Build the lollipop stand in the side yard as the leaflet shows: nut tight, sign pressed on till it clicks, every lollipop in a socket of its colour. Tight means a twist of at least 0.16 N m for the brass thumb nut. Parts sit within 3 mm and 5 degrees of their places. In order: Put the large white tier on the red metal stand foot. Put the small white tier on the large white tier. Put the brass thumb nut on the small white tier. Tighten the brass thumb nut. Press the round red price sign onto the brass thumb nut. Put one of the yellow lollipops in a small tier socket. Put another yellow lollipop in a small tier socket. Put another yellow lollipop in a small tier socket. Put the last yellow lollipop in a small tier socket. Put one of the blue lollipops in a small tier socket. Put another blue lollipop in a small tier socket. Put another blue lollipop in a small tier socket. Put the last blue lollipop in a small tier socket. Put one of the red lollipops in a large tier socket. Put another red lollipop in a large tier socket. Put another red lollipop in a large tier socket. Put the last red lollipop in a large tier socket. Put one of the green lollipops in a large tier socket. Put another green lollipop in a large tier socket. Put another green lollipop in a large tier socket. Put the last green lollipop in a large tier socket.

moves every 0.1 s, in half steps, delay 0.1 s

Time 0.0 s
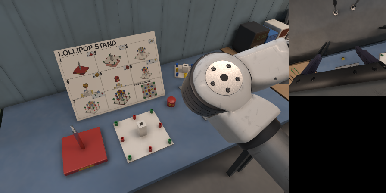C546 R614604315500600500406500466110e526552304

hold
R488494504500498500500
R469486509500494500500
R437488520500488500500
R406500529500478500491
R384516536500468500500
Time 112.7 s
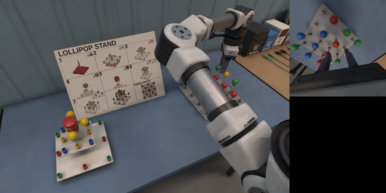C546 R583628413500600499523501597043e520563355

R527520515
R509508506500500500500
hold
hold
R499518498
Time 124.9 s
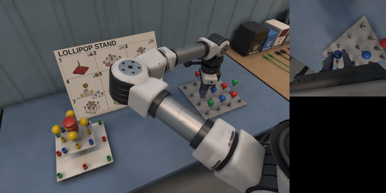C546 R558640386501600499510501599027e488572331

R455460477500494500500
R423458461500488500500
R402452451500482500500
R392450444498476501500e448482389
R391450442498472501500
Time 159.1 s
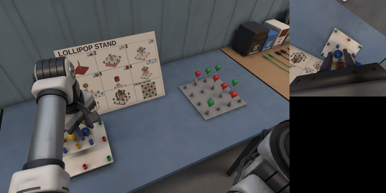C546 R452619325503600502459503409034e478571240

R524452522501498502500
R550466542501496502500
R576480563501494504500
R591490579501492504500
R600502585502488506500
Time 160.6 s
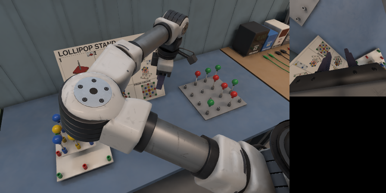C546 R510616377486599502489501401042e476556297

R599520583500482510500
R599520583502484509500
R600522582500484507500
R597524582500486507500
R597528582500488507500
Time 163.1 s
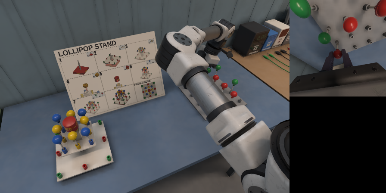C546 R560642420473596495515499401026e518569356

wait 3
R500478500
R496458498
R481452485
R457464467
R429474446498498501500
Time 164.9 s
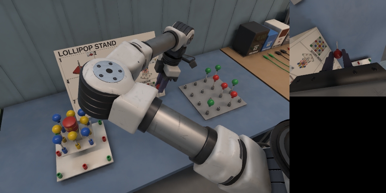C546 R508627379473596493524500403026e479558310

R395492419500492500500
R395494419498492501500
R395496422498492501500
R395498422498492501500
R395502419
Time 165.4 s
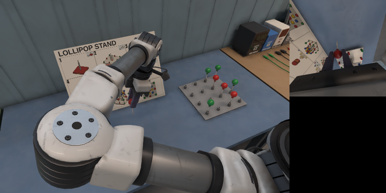C546 R485625360474596491530500405026e473556281

R397506420500496500500e502518403
R403512425500496500500e504522416
R426522443e505518441
R452528464498498501500
R478520484
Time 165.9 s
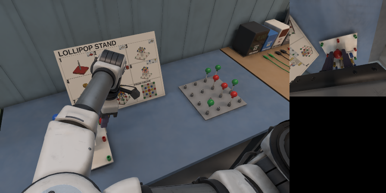C546 R460628340474596490534500406026e474560258

R491508494
hold
hold
R500506500501500502500
R500514500
R500522500
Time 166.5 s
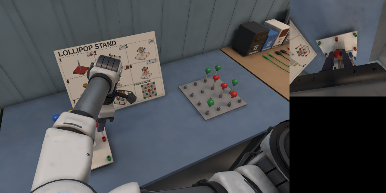C546 R458630339474596490534499406026e474561256

R500524500
R500524500
R500520500
R500512500
hold
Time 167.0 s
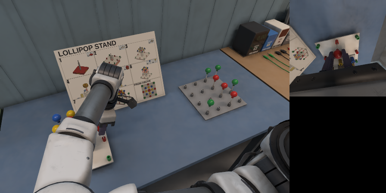C546 R458636339473596490534500406026e473564257

hold
hold
R500500500500500500514
R500500500498500501509
hold
R500500500500500500500
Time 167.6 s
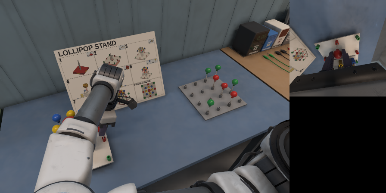C546 R458637339473596490534500406033e473564257

hold
hold
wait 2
R500482500
R507466502
R545462519500496500500
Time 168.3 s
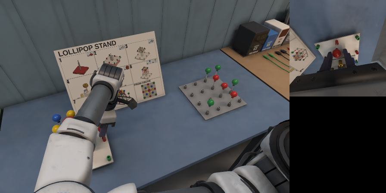C546 R458636339473596490534500406035e473563257

R587472539500492500500
R614480554500488500500
R621484556500484500503
R625490556499482498500
R625492556500480497504
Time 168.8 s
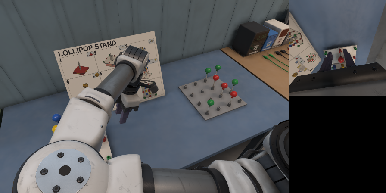C546 R478629348474596488542500409035e473558270

R625494556502478499500
R624496554502476499500
R624498554500474500500
R624498554499472498504
R625498556500472497500
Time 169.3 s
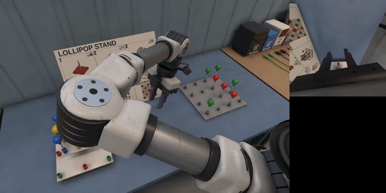C546 R509627363477596483559500419039e477555298

R625500556502474499500
R624502554502474499500
R626502553502474499500
R624502554502476499500
R625502556502478499500
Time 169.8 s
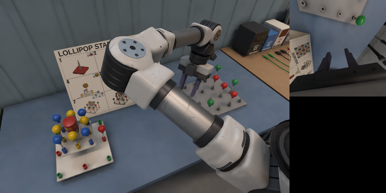C546 R541627377482596478576499435043e490555327

R625504556502478499500
R624508554502480499500
R621512554502484499500
R613516550502488499500
R590520539502492499500
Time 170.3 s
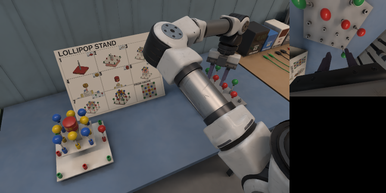C546 R572629392487596475587499450043e512559350

R561524527502494499500
R528518514
hold
hold
hold
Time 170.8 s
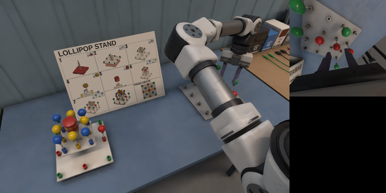C546 R586633398488596474589499455043e524563357

R498518501
R498536501500500500497
R500546500
R500540500
R500524500500502500500
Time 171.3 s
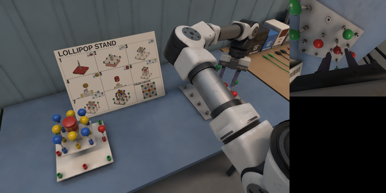C546 R586638398488596474589499455043e524566358

hold
hold
R500500500500500500483
hold
hold
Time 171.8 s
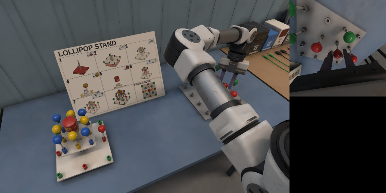C546 R586642398488596475589499454027e524568358

hold
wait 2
R500478500
R494458499
R473452498500498500500
R445464494
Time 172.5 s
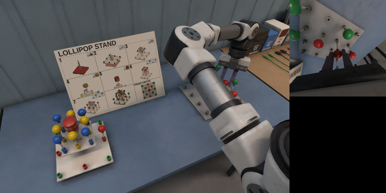C546 R585636398488596475589499454026e524566358

R407474490500496500500
R383480486500494500500
R368484482500492500500
R367486481498492501500
R367488478498490501500
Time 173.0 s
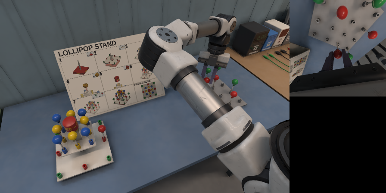C546 R562631395489596475591499457026e507560346

R368488475500490500500
R368490472501488502500
R368492472501488502500
R369492469498488501500
R369492466500488500500
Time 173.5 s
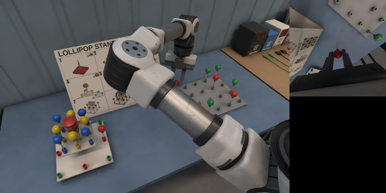C546 R526628387492596474594499467026e489557327

R371492465501486502500
R371494462501486502500
R371494460498488501500
R370494458500488500500
R372494457501488502500
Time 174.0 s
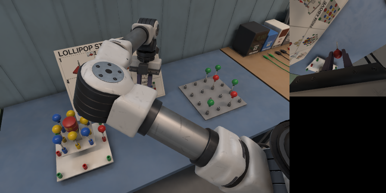C546 R493626377495596474598499478026e479556307

R373496456501488502500
R374498453500488503500
R375498452500488500500
R376500449500490500500
R376502446501492502500
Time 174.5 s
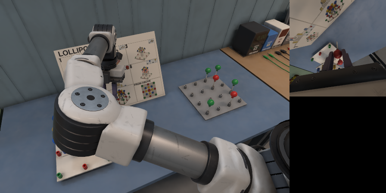C546 R461625365498597474599500489026e474558293

R380506445500494503500
R387510448500494503500
R410520458
R438524472500498500500
R471516485
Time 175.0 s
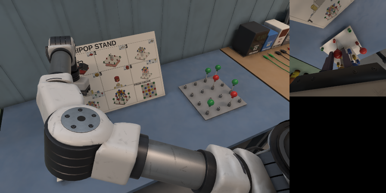C546 R434629352498597474600500494026e472562286

R492506496
R500500500
hold
R500502500
R501508502498500501500
R501516502
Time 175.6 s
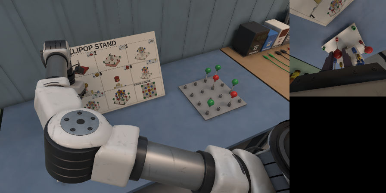C546 R432630350498597474600500494026e472563285

R501524502498500501500
R500526500
R500524500
R500518500
R500512500
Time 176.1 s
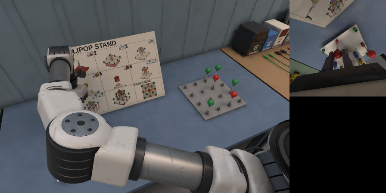C546 R432635351498596473600501494026e471566286

hold
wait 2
R500500500500500500514
R500500500500500500509
hold
hold
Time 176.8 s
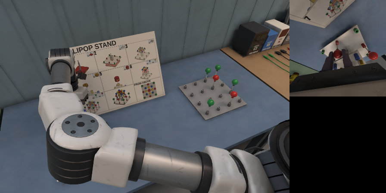C546 R432637351498596473600501494032e471567286

hold
hold
hold
hold
R500478500
R507458502
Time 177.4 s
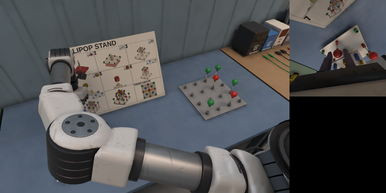C546 R432637351498596473600501494035e471567286

R531454511501498502500
R563466523503498500500
R594478534504496499500
R614484541506494498500
R627488544507492500500
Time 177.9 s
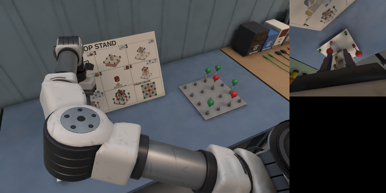C546 R443628355498597475600501496035e472561285

R631492544509492498503
R633496542510490497500
R632498538510490497504
R632498538512488499500e499510518
R633498537514488499500e497518522
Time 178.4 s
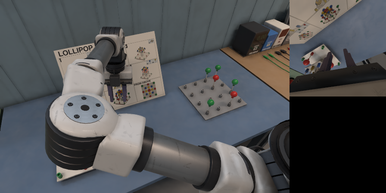C546 R475626366499598482600501503039e474556288

R632500535514488499500e501512532
R633500532514488499503
R633502529514488499500
R633502527514488499500e516494551
R633502527513488500500e512516562
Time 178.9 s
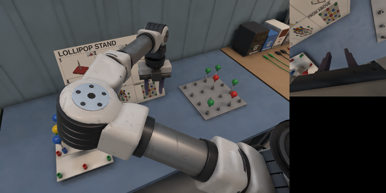C546 R509626375500600494599501514042e475557296

R634502524513488500500e518516569
R634502521513488500500e530502575
R635502518514488502500
R635502515514488502500e545498586
R634506514511490502500e550518595
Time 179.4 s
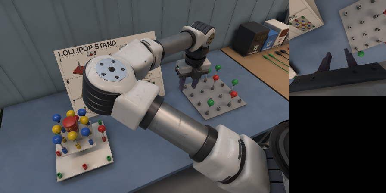C546 R543626381498600505597501525042e482557315

R634508511510490500500e561516597
R633510509508492501500
R630512506508492501500
R624516504507494502500
R598522503506496501500
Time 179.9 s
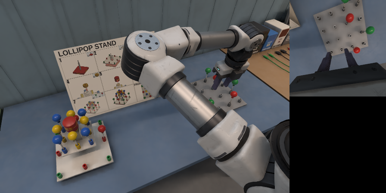C546 R573628384495599512595500532042e499558339

R566526500
R530518500
R510506500
hold
hold
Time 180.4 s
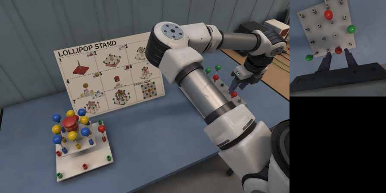C546 R591633385494599515594500535042e511559349

R500518500
R500536500500500500497
R500544500
R498538501
R500524500
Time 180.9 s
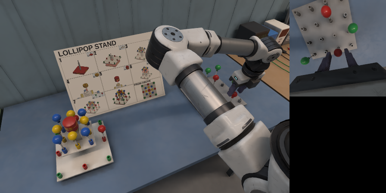C546 R591638385494599515594500535042e511562350

R500510500
hold
R499500498500500500484
hold
hold
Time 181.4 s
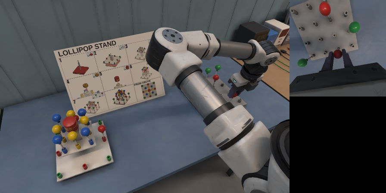C546 R591641385494599515594500535027e511563350

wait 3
R500472500
R497444500
R484426495
R464426489e463476465
R437426483e438504454
